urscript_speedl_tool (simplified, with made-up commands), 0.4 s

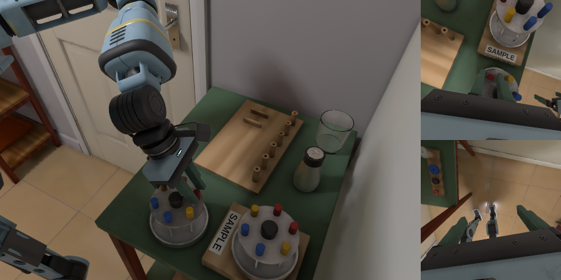R -198 709 75, 0 100 0, -10 0 -99, 110. L -36 525 357, 42 89 -17, -37 0 -93, 25. Base. Camera 1474, -1 73 69, 100 1 0

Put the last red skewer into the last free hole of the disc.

right: speedl(in_tool([0.000, 0.000, 0.000, 0.00, 0.00, 0.00]), a=5)
right: rq_move(0)
left: speedl(in_tool([0.035, 0.039, -0.136, 0.00, 0.00, 0.00]), a=5)
left: rq_move(196)
set_base([0.000, 0.000, 0.000])
